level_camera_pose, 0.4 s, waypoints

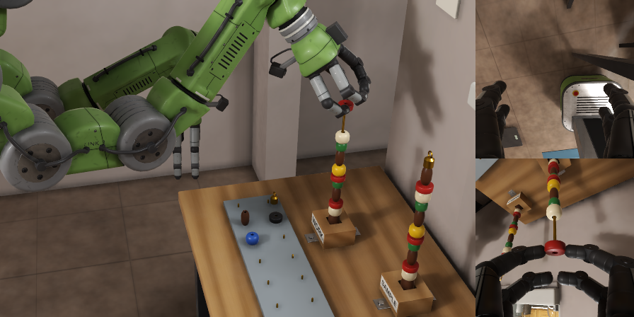R 201 559 1035, 63 76 -18, 27 0 96, 21, tips 18 -17 131, 18 19 131, -18 11 128, -18 -10 128. L -108 839 1318, 0 100 0, 3 0 -100, 126, tips 18 74 147, 18 -74 147, -18 -74 147, -18 74 147. Base. Camera 843, 0 54 84, 100 0 0
R550640509563576482527500596021t500500500i500500500m500500500r500500500 L473710580500600500503500400126t500500500i500500500m500500500r500500500 B500500500

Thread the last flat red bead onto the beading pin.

R550649509563576482527500596006t500505498i500491497m500501500r500499500
